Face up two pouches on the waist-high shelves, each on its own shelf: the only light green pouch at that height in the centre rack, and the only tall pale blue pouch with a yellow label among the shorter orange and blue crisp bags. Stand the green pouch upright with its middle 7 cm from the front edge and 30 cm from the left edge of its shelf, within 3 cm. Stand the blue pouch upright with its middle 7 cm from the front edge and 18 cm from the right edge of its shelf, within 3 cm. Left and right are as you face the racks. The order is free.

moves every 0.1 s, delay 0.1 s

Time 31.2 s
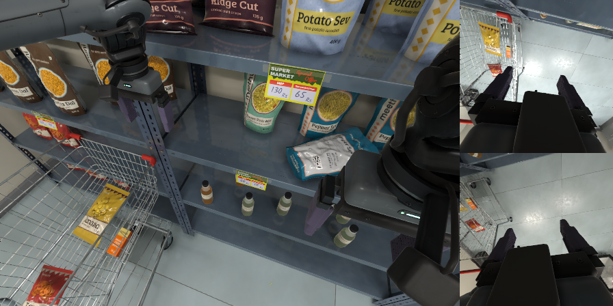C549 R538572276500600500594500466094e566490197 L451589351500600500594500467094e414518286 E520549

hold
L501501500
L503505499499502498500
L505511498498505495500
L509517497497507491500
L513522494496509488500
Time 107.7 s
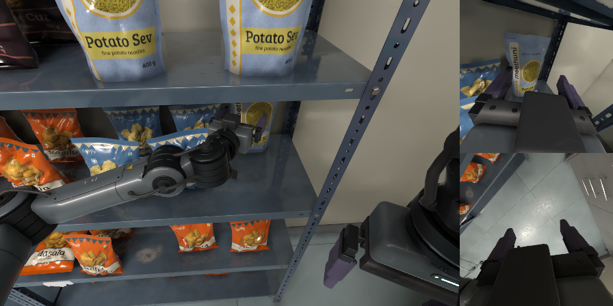C542 R542574270500600500591500458094e562493190 L508576378534507594594500466094e402589306 E525541

L487502547499495501500
L489502540499496501500
L491501532499497500500
L494501518
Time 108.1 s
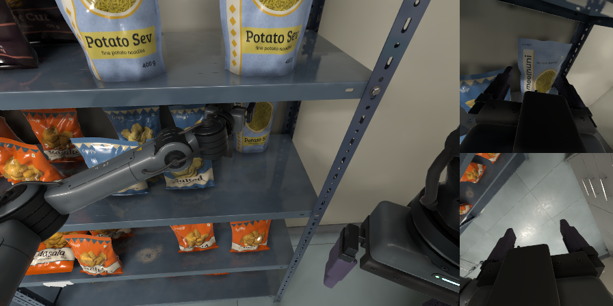C542 R542574271500600500591500458094e562493190 L503577397526509596596500474094e407588307 E525541

hold
hold
L501500499
hold
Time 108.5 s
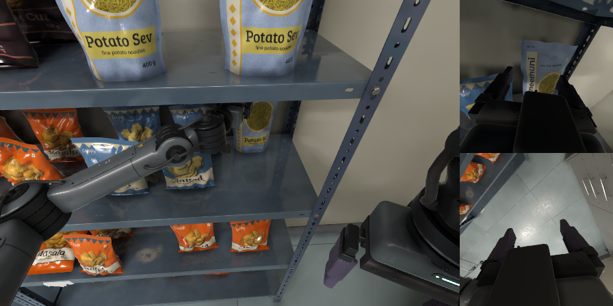C542 R542574270500600500591500458094e562493190 L502577400526509596597500474094e408588308 E525541

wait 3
L501499500
hold
L500500500
hold
L500501505
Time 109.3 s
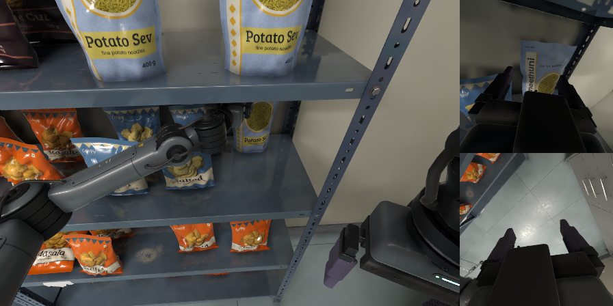C542 R542574271500600500591500458094e562493190 L502577400526509596597500474094e408588308 E525541

L500501515500501500500
L500500524499502500500
L500500530499503500500e510495503
L501502532499504500500e513493504
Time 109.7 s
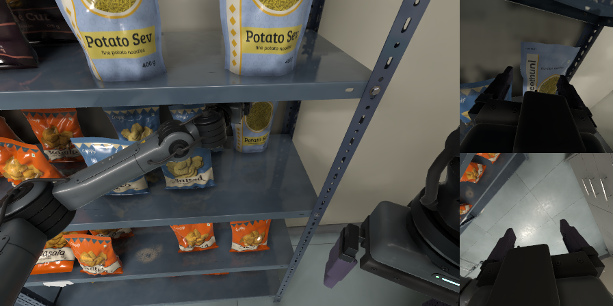C542 R542574270500600500591500458094e562493190 L502577406527510596596500473094e410588309 E525541

L501502533500504501500
L503502529499506501500
L505503524498510501500
L507504520498513501500
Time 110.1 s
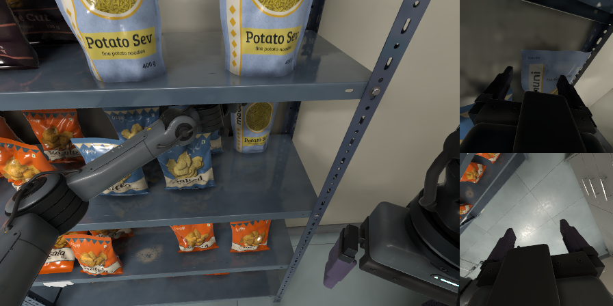C542 R542574270500600500591500458094e562493190 L503578420534511593594500466094e417586310 E525541

L509504517498514501500
L511503513499516501500
L512503508499517500500
L511502505499516500500
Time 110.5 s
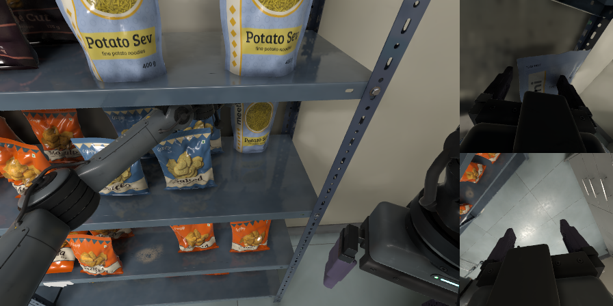C542 R542574271500600500591500458094e562493190 L508580428556514582583501444094e424582312 E525541

L510502504499514501500
L507500503499510500500
L503500501
hold
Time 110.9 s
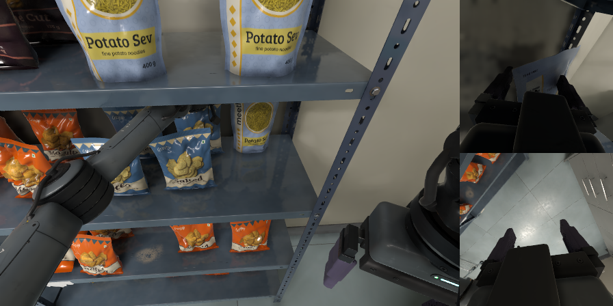C542 R542574271500600500591500458094e562493190 L511580430570515570571500430094e431578312 E525541

hold
hold
hold
hold
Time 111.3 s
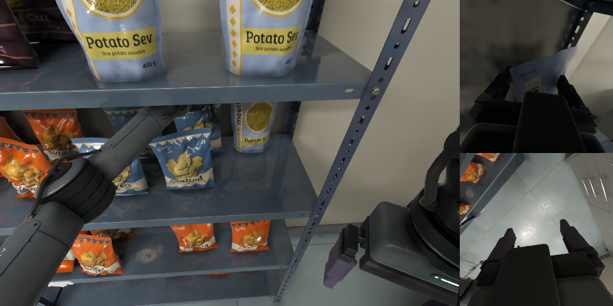C542 R542574270500600500591500458094e562493190 L511581429570516570571500430094e431578312 E525541

hold
hold
hold
hold
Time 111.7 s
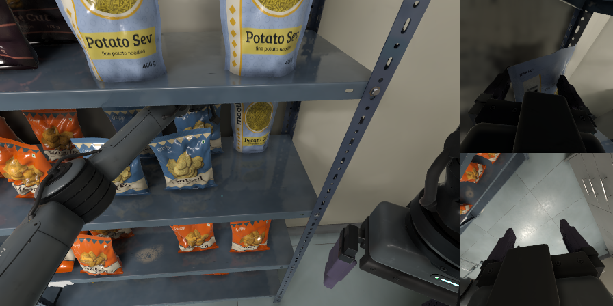C542 R542574270500600500591500458094e562493190 L511581429570516570571500430094e431578312 E525541

hold
hold
hold
hold
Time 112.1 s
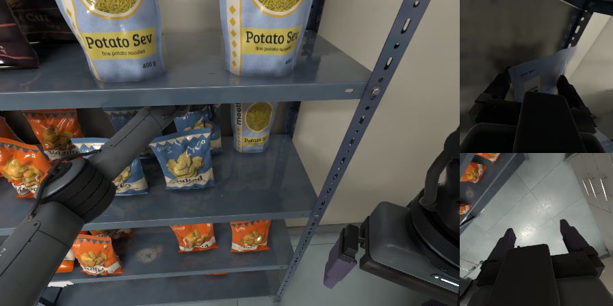C542 R542574270500600500591500458094e562493190 L511581429570516570571500430094e431578312 E525541

L500500500500500500492
hold
hold
hold
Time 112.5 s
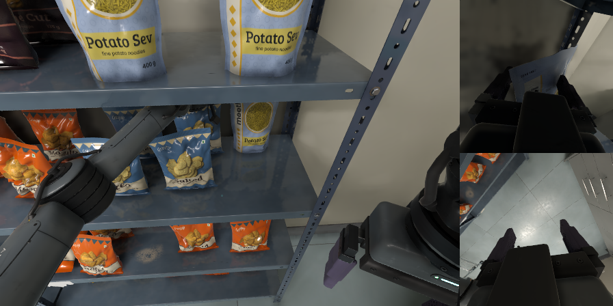C542 R542574270500600500591500458094e562493190 L511581429570516570571500430090e431578312 E525541

L500500500500500500492
hold
L500500500500500500492
hold
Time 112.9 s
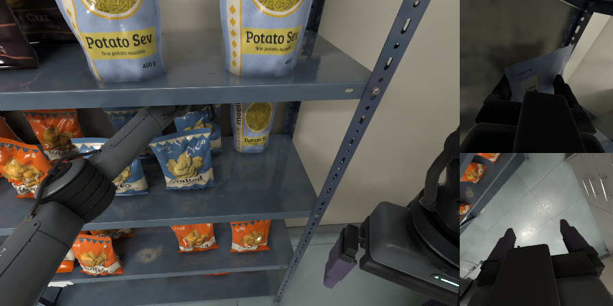C542 R542574270500600500591500458094e562493190 L511581429570516570571500430078e431578312 E525541

L500500500500500500492
hold
L500500500500500500492
hold
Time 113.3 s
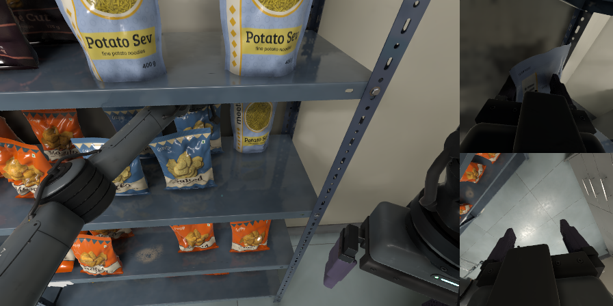C542 R542574270500600500591500458094e562493190 L511581429570516570571500430055e431578312 E525541

L500500500500500501492
hold
L500500500500500500492
hold
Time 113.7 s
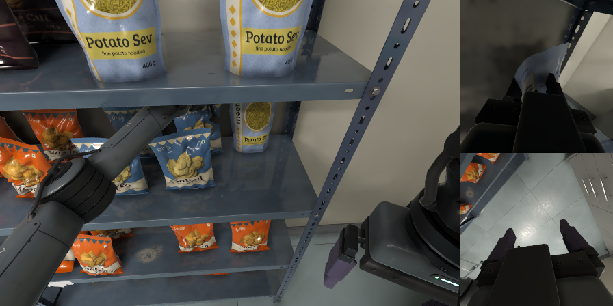C542 R542574271500600500591500458094e562493190 L511581429569516570571500430046e431578312 E525541

L500500500500500500492
hold
L500500500500500500492
hold
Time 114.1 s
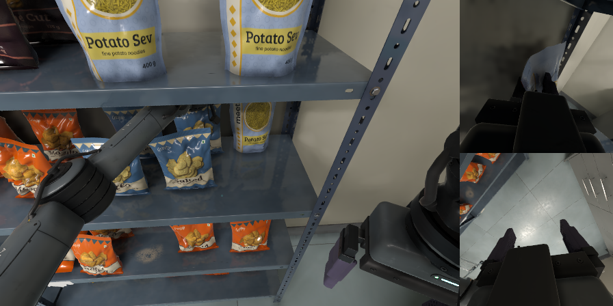C542 R542574271500600500591500458094e562493190 L511581429570516570571500430024e431578312 E525541

L500500500500500500492
hold
L500500500501500500493
hold
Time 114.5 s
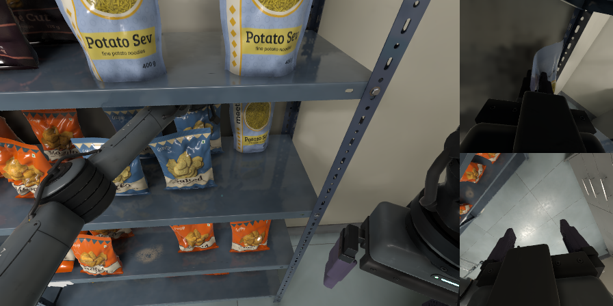C542 R542574270500600500591500458094e562493190 L511581429570516570571500429010e431578312 E525541

L499500501500500500497
hold
L501498500500500500497
L506493498501500499500
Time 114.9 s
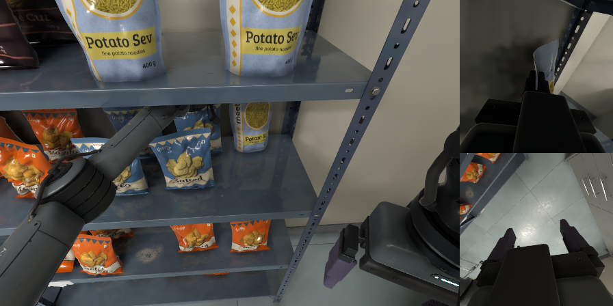C542 R542574271500600500591500458094e562493190 L511581430570515570571500429006e431578312 E525541

L511487496503500497500
L515482495504499496500
L516479494505499496500
L517478493505500495500
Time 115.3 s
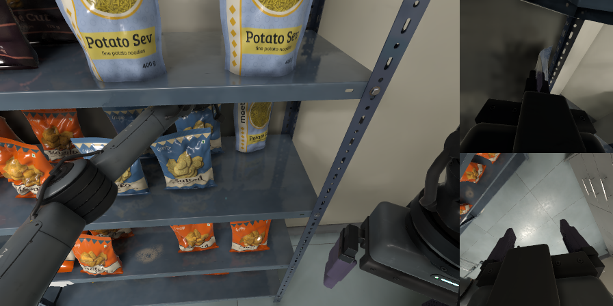C542 R542574270500600500591500458094e562493190 L517575428570510571571500430006e433579312 E525541

L516479491505501495500
L515483482504502496500e490504500
L514488472503503497500e480505501
L511494465502505499500e475509499
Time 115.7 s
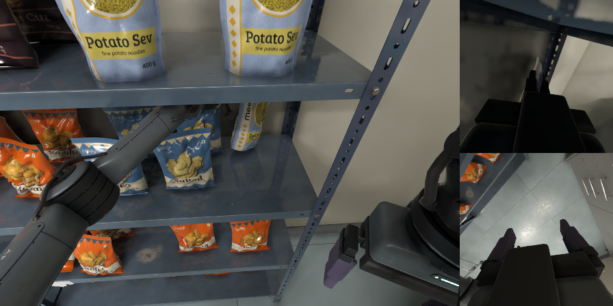C542 R542574270500600500591500458094e562493190 L523568423571502570570500429006e431580312 E525541

L509498462501506500500
L508499461500506500500
L510499461500507499500
L513500462500509500500
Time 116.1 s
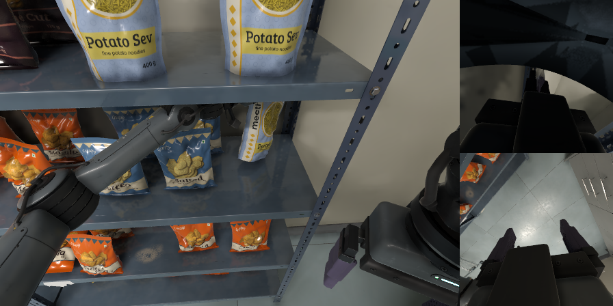C542 R542574270500600500591500458094e563493190 L528567404577500564564500423006e418585311 E525541

L516499463500510500500
L519499464500512500500
L521500464500514500500e498498500
L522499464500515500500
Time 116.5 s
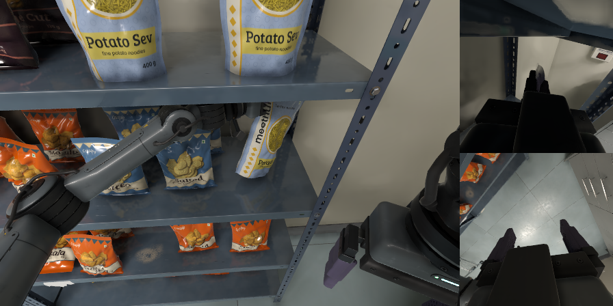C542 R542574270500600500591500458094e563493190 L534567389585501552552500415006e416587310 E525541

L520498465501514500500
L515499468500512500500
L509499472500509500500
L505499477500507500500
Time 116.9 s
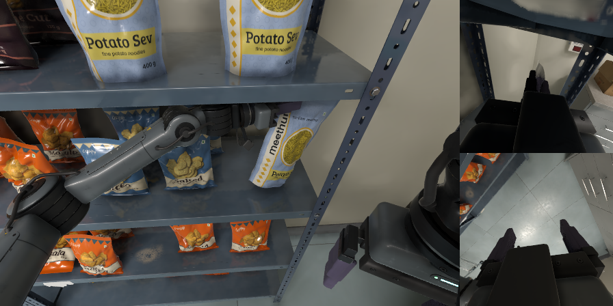C542 R542575270500600500591500458094e563493190 L543567374594501534534501406006e416587310 E525541

L503499480500506500500
L502499483500505499500
L501499486500504499500
L500500493500502500500
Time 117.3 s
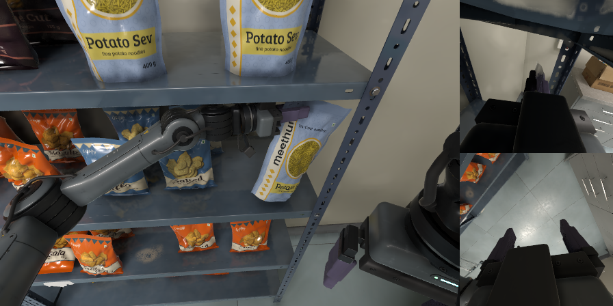C542 R542575270500600500591500458094e563493190 L544567363597500524524500403006e414588309 E525541

hold
hold
hold
hold
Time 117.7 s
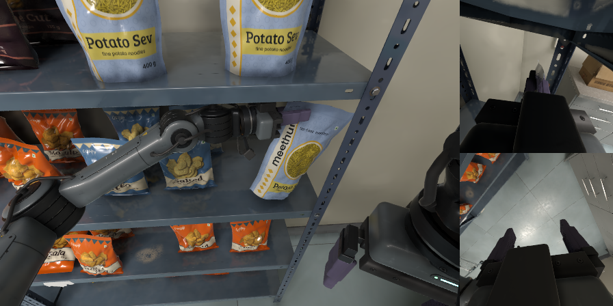C542 R542575270500600500591500458094e563493190 L544567362597500523523500403006e414588309 E525541

hold
hold
L500499501
hold
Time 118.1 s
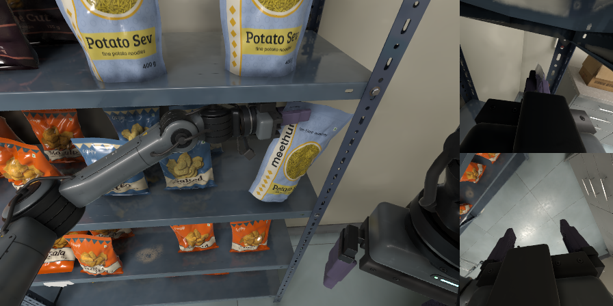C542 R542575270500600500591500458094e563493190 L544567362597500523523500403006e414588309 E525541

hold
hold
hold
hold
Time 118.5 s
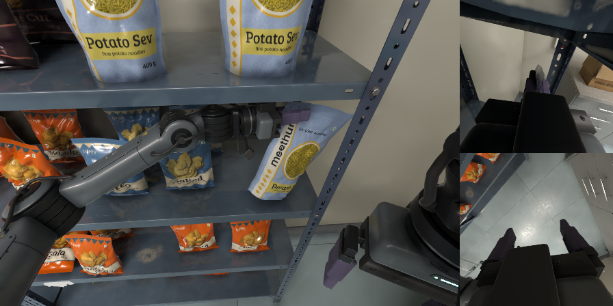C542 R542575270500600500591500458094e563493190 L544567362597500523523500403006e414588309 E525541

hold
hold
hold
hold
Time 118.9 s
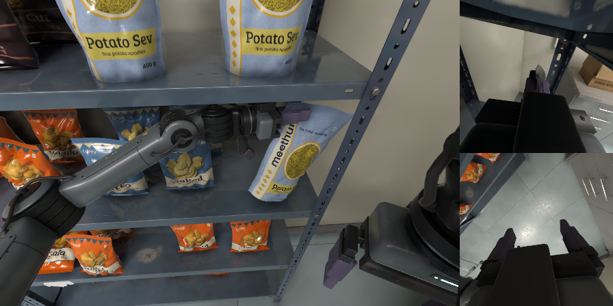C542 R542575270500600500591500458094e563493190 L544567362597500523523500403006e414588309 E525541

hold
hold
hold
hold
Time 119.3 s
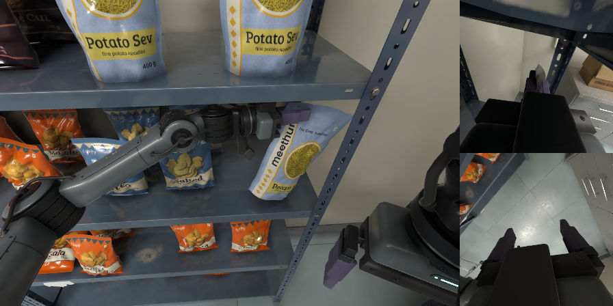C542 R542575270500600500591500458094e563493190 L544567362597500523523500403006e414588309 E525541

hold
hold
hold
hold
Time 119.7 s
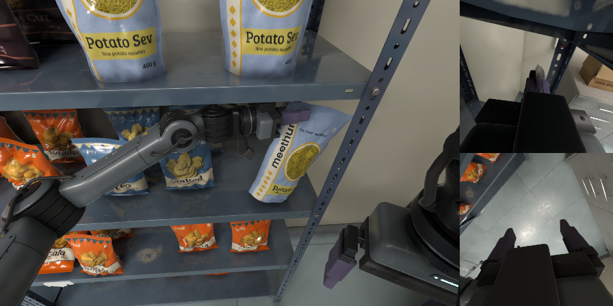C542 R542575270500600500591500458094e563493190 L544567362597500523523500403006e414588309 E525541

hold
hold
hold
hold
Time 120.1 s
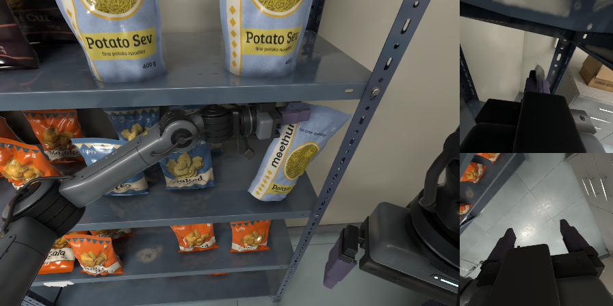C542 R542575270500600500591500458094e563493190 L544567362597500523523500403006e414588309 E525541

hold
hold
hold
hold
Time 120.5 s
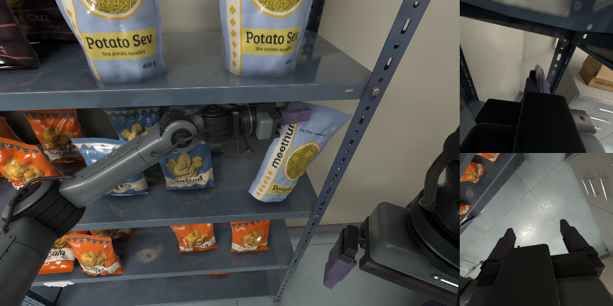C542 R542575270500600500591500458094e563493190 L544567362597500523523500403006e414588309 E525541

hold
hold
hold
hold
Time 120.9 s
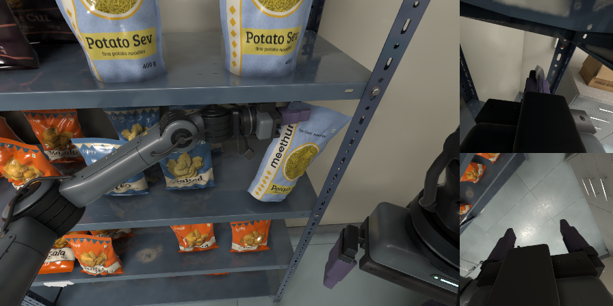C542 R542575270500600500591500458094e563493190 L544567362597500523523500403006e414588309 E525541

hold
hold
hold
hold
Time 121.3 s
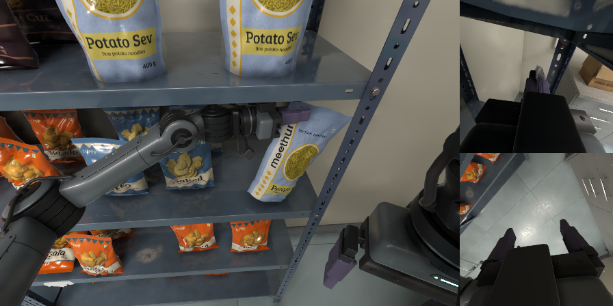C542 R542575270500600500591500458094e563493190 L544567362597500523523500403006e414588309 E525541

hold
hold
hold
L497503500
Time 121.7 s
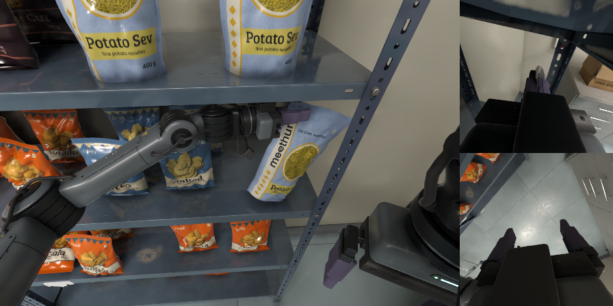C542 R542575270500600500591500458094e563493190 L544567362597500523523500403006e414588309 E525541

L494508500500501500500
L488508499
L482506499
L479505499
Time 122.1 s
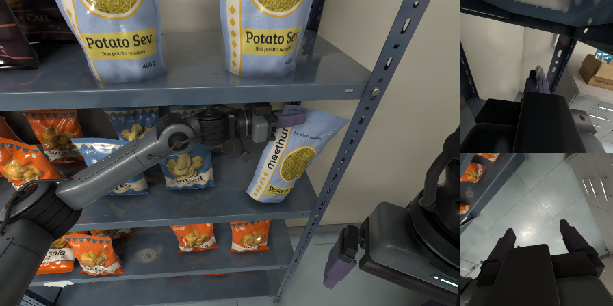C542 R542575270500600500591500458094e563493190 L541570362597500522522500403006e411589308 E525541

L479505499e480499494
L481505499
L481505499
L482505499500500501500
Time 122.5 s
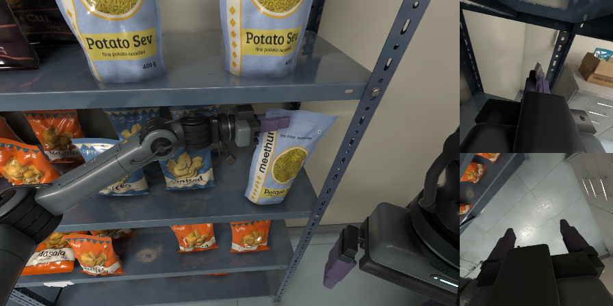C542 R542575271500600500591500458094e563493190 L531573361598500522522500402006e400590305 E525541

L483505499
L484505499
L484504499
L486503499
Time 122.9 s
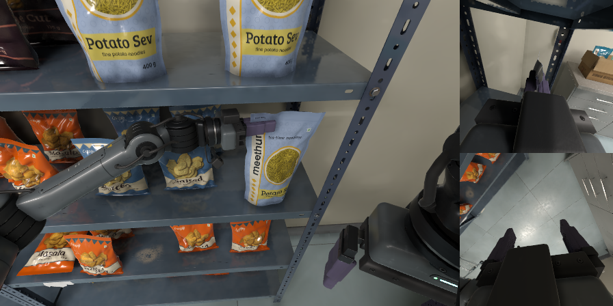C542 R542575270500600500591500458094e563493190 L523575361597501522522501402006e394590302 E525541

L488503500
L493502500499500501500
hold
hold
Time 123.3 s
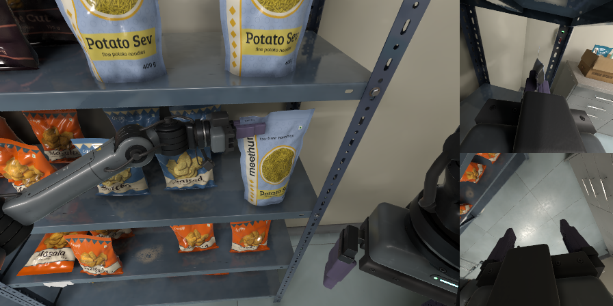C542 R542575270500600500591500458094e563493190 L519576361597502522522500403006e391590301 E525541

hold
hold
hold
hold
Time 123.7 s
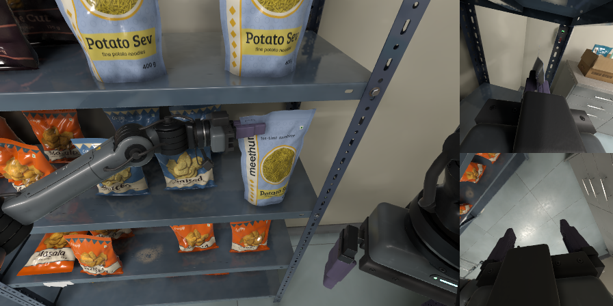C542 R542575270500600500591500458094e563493190 L519576361597502522522500402006e391590301 E525541

hold
hold
L499500500
hold
hold
hold
L500500500
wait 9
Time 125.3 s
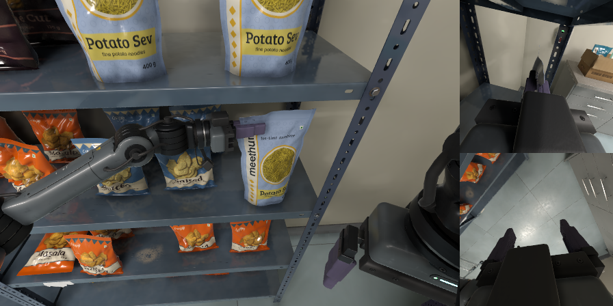C542 R542575270500600500591500458094e563493190 L519576361597502522522500403006e391590301 E525541

hold
hold
hold
hold
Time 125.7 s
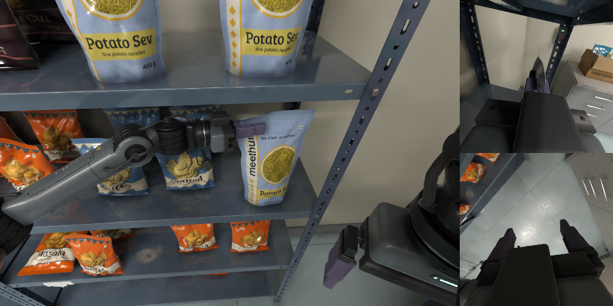C542 R542575270500600500591500458094e563493190 L519576361597502522522500402006e391590301 E525541

hold
hold
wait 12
L500500500500500500540
L500500500500500500540
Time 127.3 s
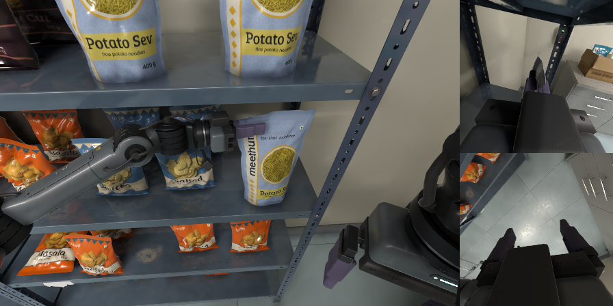C542 R542575270500600500591500458094e563493190 L519576361597502522522500403006e391590301 E525541

L500500500500500500540
L500500500500500500540
L500500500500500500540
L500500500500500500540
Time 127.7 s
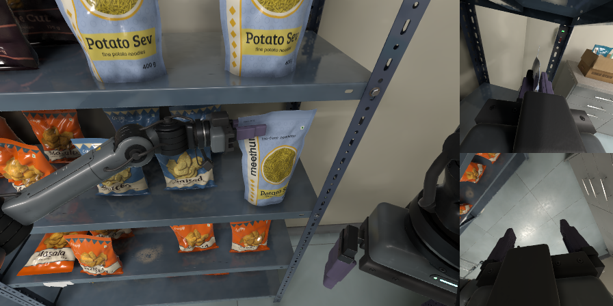C542 R542575270500600500591500458094e563493190 L519576361597502522522500403023e391590301 E525541

L500500500500500500540
L500500500500500500540
L500500500500500500535
hold
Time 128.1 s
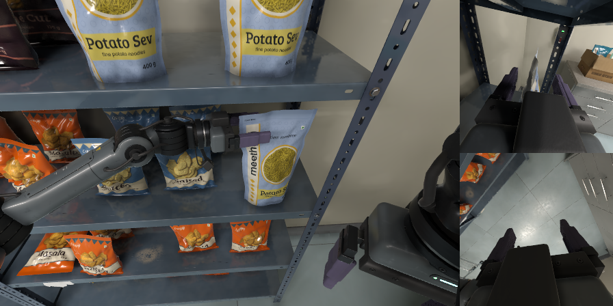C542 R542575270500600500591500458094e563493190 L519576361597502522522500403081e391590301 E525541

hold
hold
hold
hold
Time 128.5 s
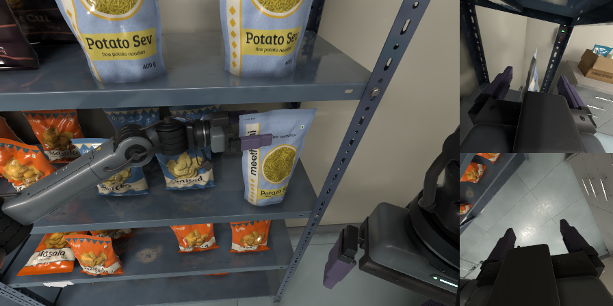C542 R542575270500600500591500458094e563493190 L519576361597502522522500403094e391590301 E525541

hold
hold
hold
hold
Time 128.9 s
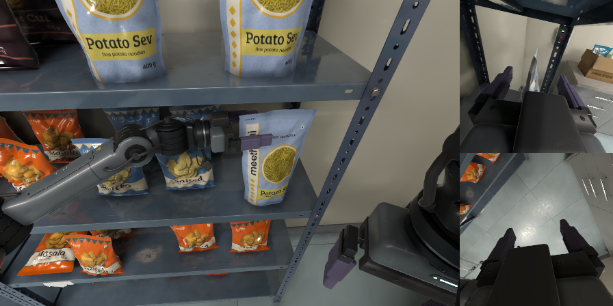C542 R542575270500600500591500458094e563493190 L519576361597502522522500403094e391590301 E525541

hold
hold
hold
hold
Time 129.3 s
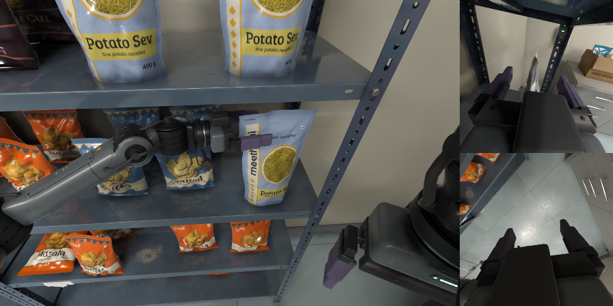C542 R542575270500600500591500458094e563493190 L519576361597502522522500403094e391590301 E525541

hold
hold
hold
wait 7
L492501497500498501500
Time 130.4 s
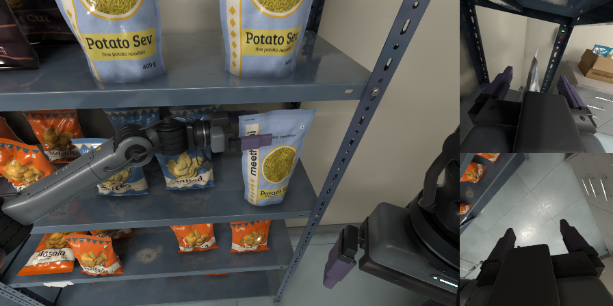C542 R542575270500600500591500458094e563493190 L519576361597502522522500403094e391590301 E525541

L483501495500496501500
L477502494500494502500
L474503493499493502500
L473501493499493502500
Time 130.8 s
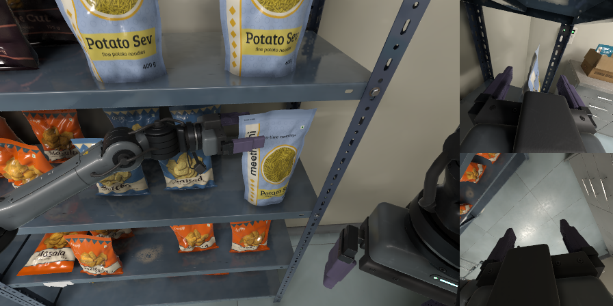C542 R542575270500600500591500458094e563493190 L512577358596504529529500404094e382589295 E525541

L472501492500492502500
L471498490500489501500
L471494485500488500500
L479494472500496500500
